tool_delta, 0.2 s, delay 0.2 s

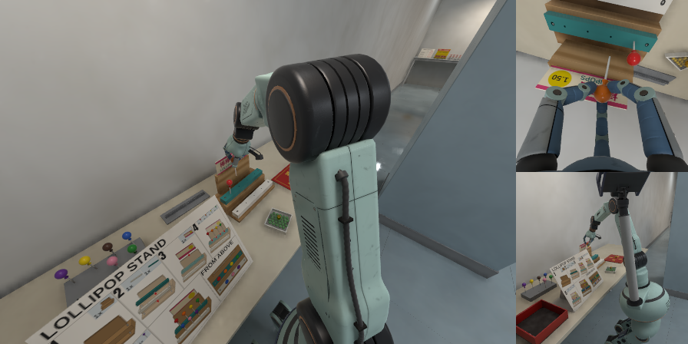R -99 423 599, -27 89 37, -85 -3 -53, 20, tips 0 -18 145, 16 9 146, -16 9 146. Base. Camera 670, 0 63 77, 100 0 0

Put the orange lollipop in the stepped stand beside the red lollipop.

R526488553503499505486t500508496i487494494m513493494
